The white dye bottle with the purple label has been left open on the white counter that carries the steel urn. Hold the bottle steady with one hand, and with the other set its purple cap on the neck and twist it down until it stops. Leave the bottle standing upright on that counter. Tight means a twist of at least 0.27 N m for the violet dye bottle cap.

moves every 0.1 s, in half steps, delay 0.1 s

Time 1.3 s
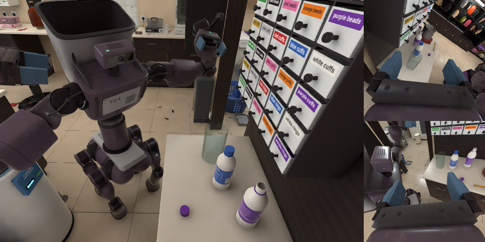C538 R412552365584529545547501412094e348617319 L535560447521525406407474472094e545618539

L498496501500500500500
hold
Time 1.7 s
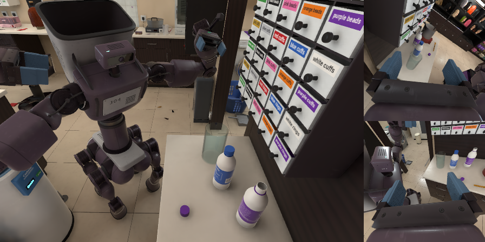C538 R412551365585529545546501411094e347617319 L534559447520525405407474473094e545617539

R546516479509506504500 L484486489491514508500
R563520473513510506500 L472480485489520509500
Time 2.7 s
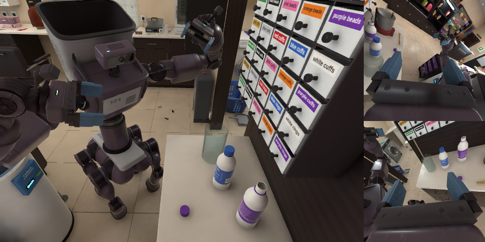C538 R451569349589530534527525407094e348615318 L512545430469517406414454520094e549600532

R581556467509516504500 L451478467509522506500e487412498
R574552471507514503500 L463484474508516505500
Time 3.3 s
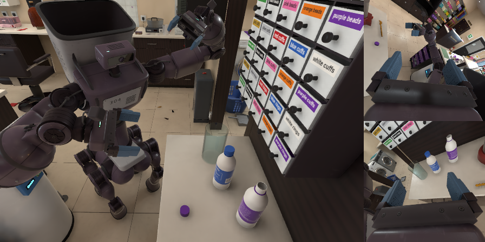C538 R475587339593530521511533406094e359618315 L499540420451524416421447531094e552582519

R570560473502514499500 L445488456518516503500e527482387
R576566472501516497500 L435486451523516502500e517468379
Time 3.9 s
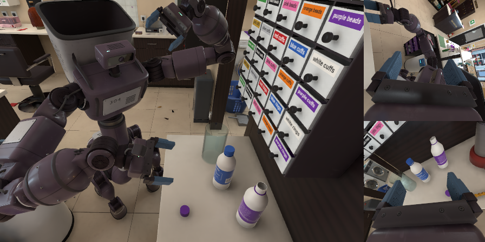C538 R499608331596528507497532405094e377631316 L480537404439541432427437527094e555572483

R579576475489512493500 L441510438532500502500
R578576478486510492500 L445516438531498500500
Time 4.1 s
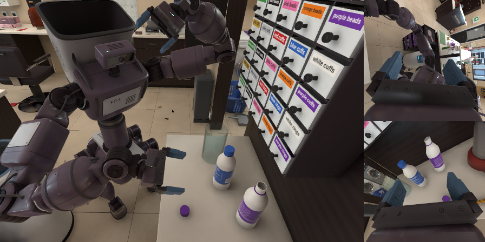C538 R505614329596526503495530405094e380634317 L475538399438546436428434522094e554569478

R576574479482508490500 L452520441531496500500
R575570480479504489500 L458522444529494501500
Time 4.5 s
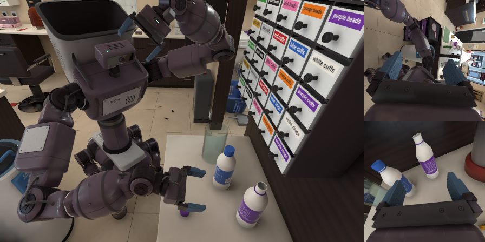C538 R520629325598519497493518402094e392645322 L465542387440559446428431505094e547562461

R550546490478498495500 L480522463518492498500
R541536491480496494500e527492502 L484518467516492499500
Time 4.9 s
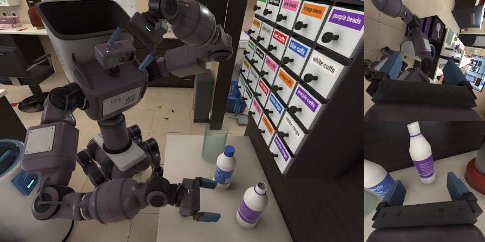C538 R530638323599514496495503400094e400648325 L461546379443566451428431492094e542559453

R511510498 L496506490504498500500
hold
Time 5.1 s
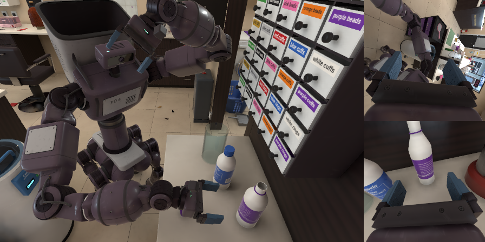C538 R532639322599514497497500400094e401647325 L461547377443567452428431489094e541559450

R503500501498500501500
hold
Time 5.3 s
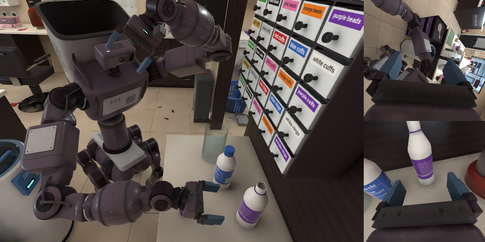C538 R532639322599514497497500400094e402646325 L460547377443567452428431489094e541558450

hold
hold
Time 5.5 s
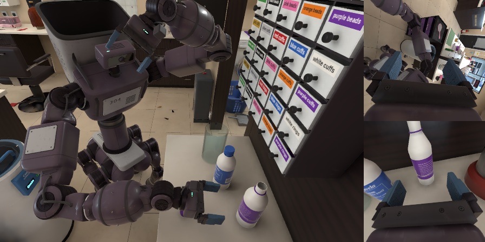C538 R533640322599514497497499400094e402646325 L461547377443567452428431489094e541559450

R517504501
R539508502
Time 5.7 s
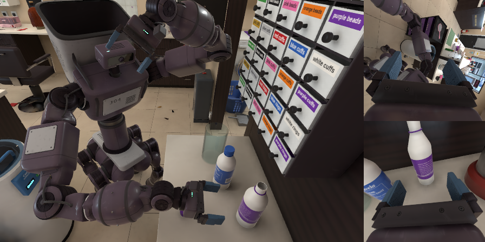C538 R534640322599514497497499400094e403646325 L460547377443567452428431489094e541559450

R562514502
R574514501
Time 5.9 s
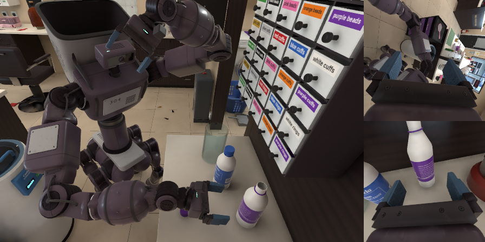C538 R540641323599514497497499400094e409646327 L461547377443567452428431489094e541559450

R580512500500498500500
R578508501
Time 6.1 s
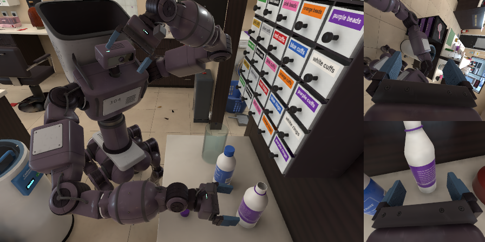C538 R546642323599514497497500400094e413645328 L461547377443567452428431489094e541559450

R569506497e568456515 L500500500
R557506500e558458514
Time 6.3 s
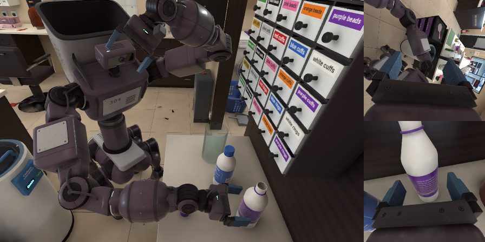C538 R556643323599514498498500400094e424638330 L461547377443567452428431489094e541558450

R543502497e544462510
R529500498e530472507
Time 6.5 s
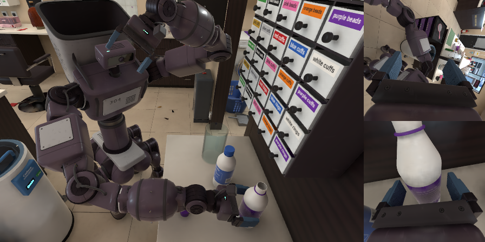C538 R560644323599514498498500400094e427636330 L461547377443567452428431489094e541558450

R515498498e517482504
R508498497e508492502
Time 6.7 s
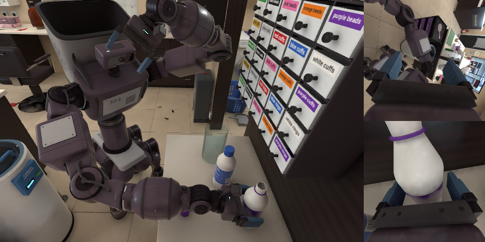C538 R563644323599514498498500400094e431632331 L461547377443567452428431489094e541559450

Re503496501
R501500502
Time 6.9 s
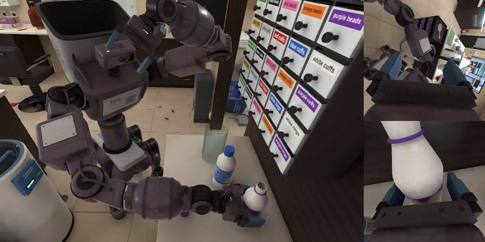C538 R563644322599514498498500400094e431631331 L461547377443567452428431489094e541559450

hold
hold
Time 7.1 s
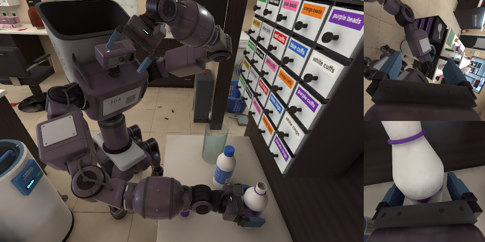C538 R563644323599514498498500400094e432632332 L461547377443567452428431489094e541559450

R500500500502500499460
R500500500
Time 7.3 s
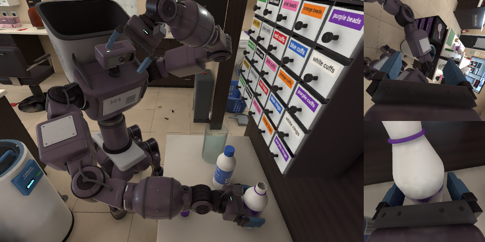C538 R563644323599514498498500400094e431632332 L461547377443567452428431489094e541559450

hold
hold
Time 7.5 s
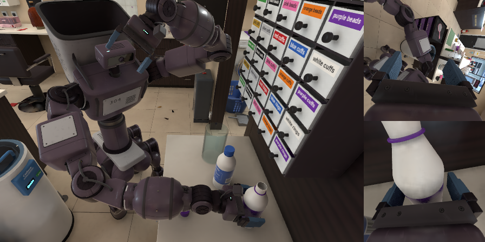C538 R563644323599514498498501400094e431632332 L461547377443567452428431489094e541559450

hold
hold
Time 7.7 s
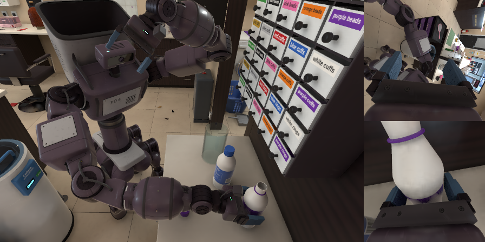C538 R563644323599514498498501400067e431632332 L461547377443567452428431489094e541559450

hold
hold
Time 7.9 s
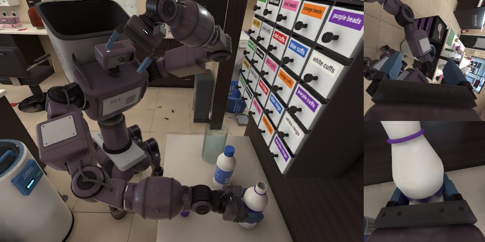C538 R563644323599514498498501400068e431632332 L461547377443567452428431489094e541559450

R500496500
R496480500
R487462501500498500500
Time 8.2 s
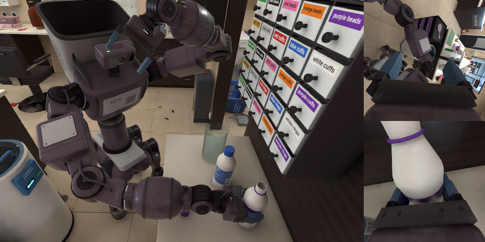C538 R563643323599514498498501400068e431632331 L461547377443567452428431489094e541559450

R464448503499494498500e462478469
R439450505499492498500e439474458 L501502502502498499500
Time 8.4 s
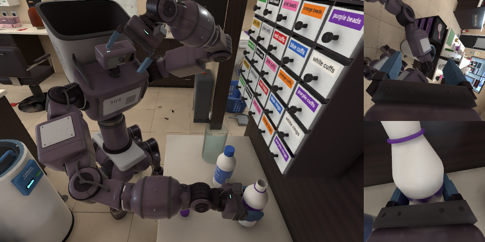C538 R560637323599514500499500400068e428630329 L461547377443567452428431489094e541558450

R413466504500490500500e414484452 L501514494506492494500
R398484506500488500500e400490452 L502528485510486489500
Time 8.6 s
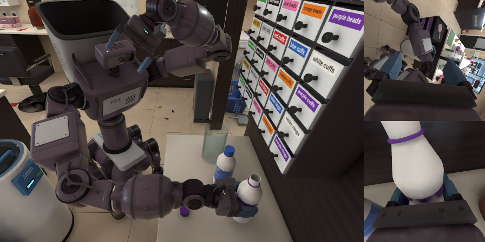C538 R551633323599514502503500400068e419629324 L461548377445569452427433486094e541558451

R392492508500488500500e393488456 L504540472517478485500
R391490511502488499500e392482463 L510550466523470484500
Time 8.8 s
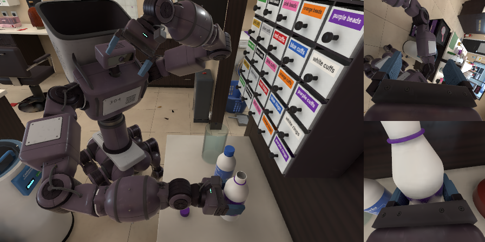C538 R540633324599514506507500400068e408628319 L461552374452574452426437477094e539556450

R391486513502490499500e392476470 L515558460526462484500
R390488516500490500500 L521566454527458486500
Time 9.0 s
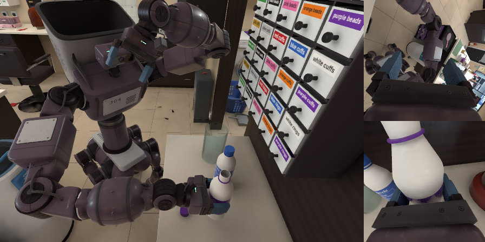C538 R529631325599514510510500401068e397626316 L463558370463580454426444462094e536553448

R390490516500492500500 L527570448529454489500
R392494515500492500500 L533572447528452492500
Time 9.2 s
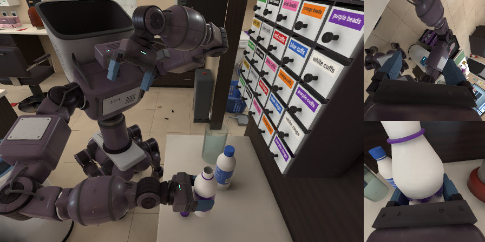C538 R517630327598514513513500401068e386623314 L466565364473586457432451445094e533552444

R391496518500492500500 L534572448525452494500
R391494518501494497500 L535572450524452497500
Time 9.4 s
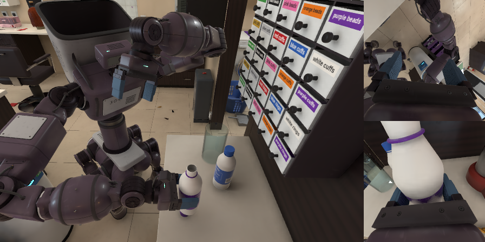C538 R506629328598514515516500401068e375620313 L469573359481590462442458430094e531552441

R391502518501496497500 L536576452523452500500
R392508515500496500500 L539580450522450501500
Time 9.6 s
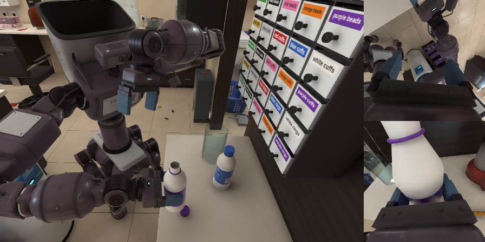C538 R498629330598513516517500401068e370618314 L472579355486593466452463420094e530552439

R392510515500496500500 L543584452522450501500
R393510517e409428523 L544582457520450502500
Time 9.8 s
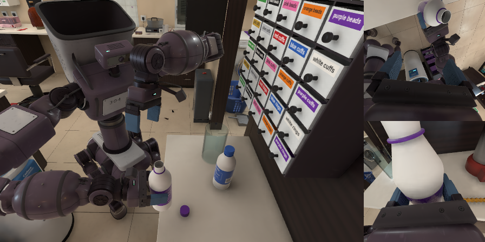C538 R484630332597514518518500402068e354609316 L478590349492596473472472408094e527556433

R400518517500498500500e416444528 L542586458518450503500
R412524514500498500500e431454529 L542592458518450503500
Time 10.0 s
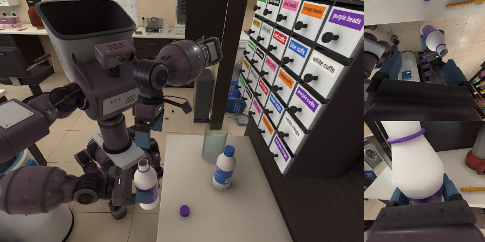C538 R473632333597514518519500402068e345603319 L482598344495598479490478403094e526559429

R429528511e449460524 L546594460517448501500
R444530509 L544592465515448502500
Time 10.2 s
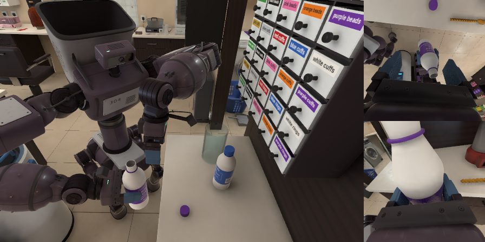C538 R466635335597514519519500402068e339599321 L487608340498599485508485401094e524563425

R465530505 L546594467513448502500
R483528503 L545598470513450502500
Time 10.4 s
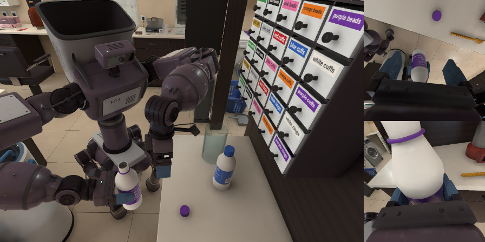C538 R462637335597513519519500402068e338598322 L491615338498599488522489403094e524566423

R494518501 L544598473511450503500
R496508500 L544596475510450501500
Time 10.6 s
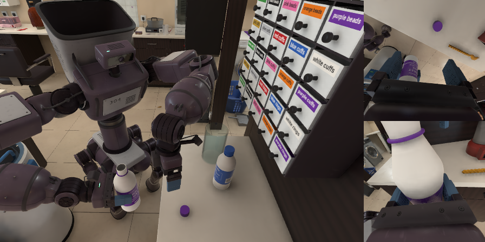C538 R461640335597513519519500402068e337599323 L497629334499600494544495410094e522574418

L540588480507454500500
L534580483507460500500
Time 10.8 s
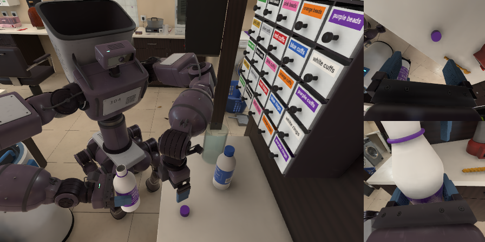C538 R460640335597513519519500402068e337599323 L500636332500600496555497417094e522577417

R500500500 L529566487504466500500
L523554491503472501500
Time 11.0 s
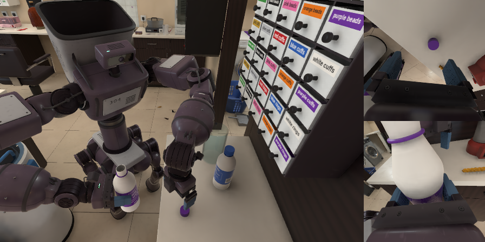C538 R460641335597514519519500402068e337599323 L505646330500600499568500427094e520585413

L516538495502480499500
L510526496502488499500
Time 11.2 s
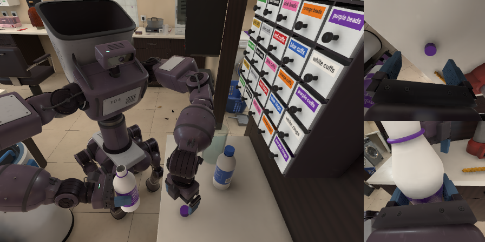C538 R460641335597513519519500402068e337599323 L507650330500600500574500433094e519587413

L505514497500494500500
L504508500500496500500
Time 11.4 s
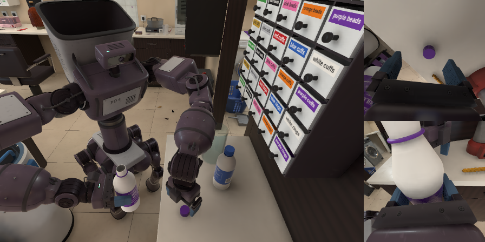C538 R460641335597513519519500402068e337599323 L507652329500600500576500435094e519588412

L503502501
hold
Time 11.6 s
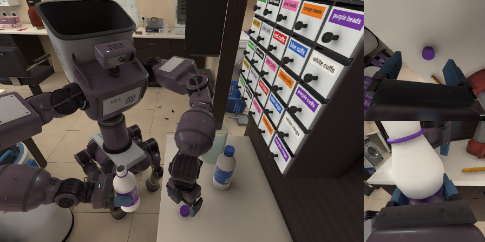C538 R460641335597513519519500402068e337599323 L507652329500600500577500436094e519589412

hold
L503518493500500500462
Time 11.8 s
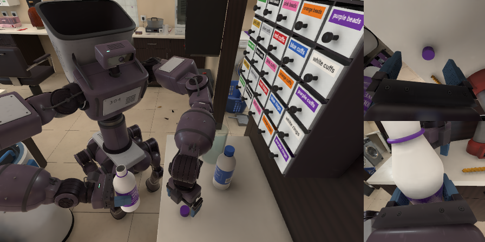C538 R460641335597513519519500402068e337599323 L507652329500600500576500436094e519589412

L507536489
L509550488
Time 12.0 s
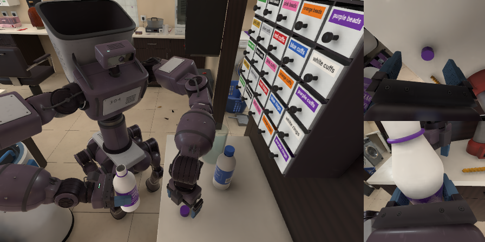C538 R460640335597513519519500402068e337598323 L508654328500600500576500436094e519589412

L508546490
L504536495
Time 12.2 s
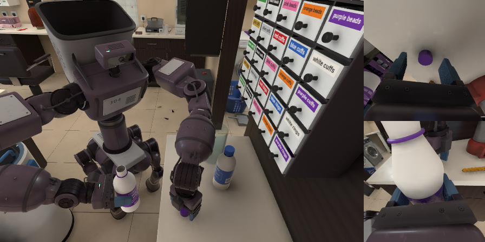C538 R460641335597514519519500402068e337599323 L509661327500600501576500436058e517595410

L501526497
L500516500
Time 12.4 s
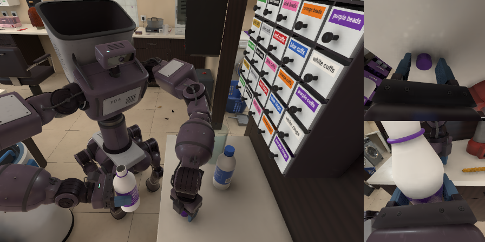C538 R460640335597513519519500402068e337598323 L509663327500600500576500436056e516597409

L500508500
hold
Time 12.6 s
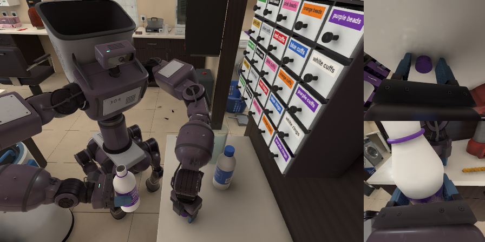C538 R460641335597513519519500402068e337599323 L509665327500600501576500436056e516597409

hold
L498500501500502500500
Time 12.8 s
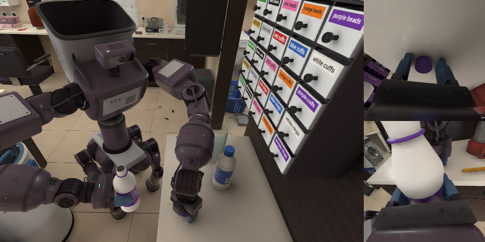C538 R460640335597513519519500402068e337599323 L509664327500600500576500436056e516598409

hold
hold
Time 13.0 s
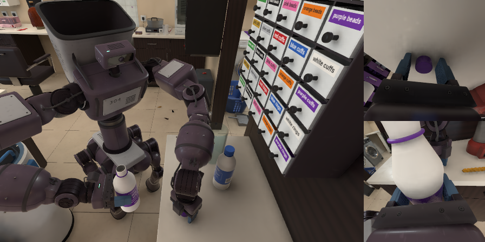C538 R460641335597513519519500402068e337599323 L509665327500600500576500435056e516598409

L500498500500500500464
hold
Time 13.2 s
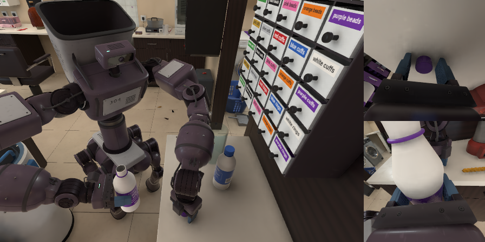C538 R460641335597513519519500402068e337599323 L509665327500600500576500435056e516598409

hold
L500500500
